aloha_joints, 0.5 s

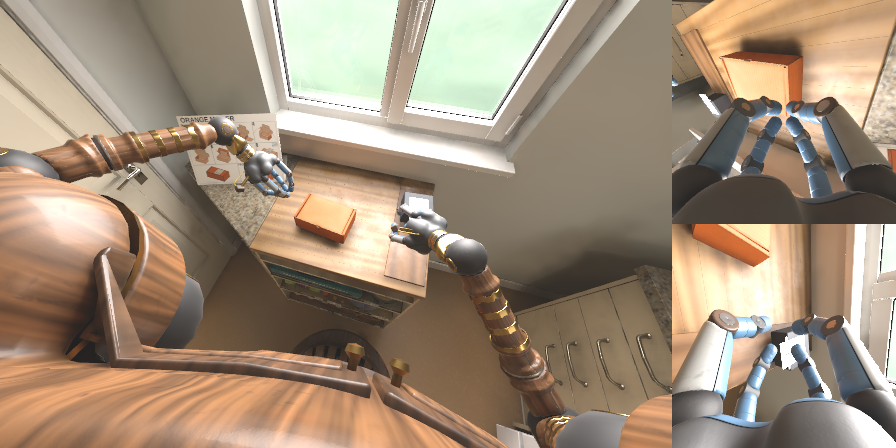R joints 87 33 -114 140 19 -71 86, 578 -76 182, 67 41 -62, 68 -67 29, 46, tips 0 -37 179, 29 0 179, 0 29 179, -29 0 180. L joints 79 86 -107 104 113 -59 -40, 593 376 162, 6 -54 -84, -58 67 -47, 16, tips 0 18 179, 18 0 179, 0 -18 179, -18 0 179. Torso joints 445. Base. Camera 102 23 816, 52 16 -84, 30 -96 0
[1.383, 1.497, -1.870, 1.824, 1.975, -1.034, -0.693, 0.08, 0.000, 0.018, 0.179, 0.018, 0.000, 0.179, 0.000, -0.018, 0.179, -0.018, 0.000, 0.179, 1.515, 0.574, -1.990, 2.452, 0.333, -1.236, 1.499, 0.24, 0.000, -0.037, 0.179, 0.029, 0.000, 0.179, 0.000, 0.029, 0.179, -0.029, 0.000, 0.180, 0.445, 0.000, 0.000, 0.000]

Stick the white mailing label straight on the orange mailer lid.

[1.383, 1.496, -1.871, 1.823, 1.975, -1.034, -0.693, 0.08, 0.000, 0.018, 0.179, 0.018, 0.000, 0.179, 0.000, -0.018, 0.179, -0.018, 0.000, 0.179, 1.575, 0.586, -2.128, 2.468, 0.054, -1.195, 1.551, 0.15, 0.000, -0.025, 0.177, 0.022, 0.000, 0.177, 0.000, 0.022, 0.177, -0.022, 0.000, 0.177, 0.445, 0.000, 0.000, 0.000]
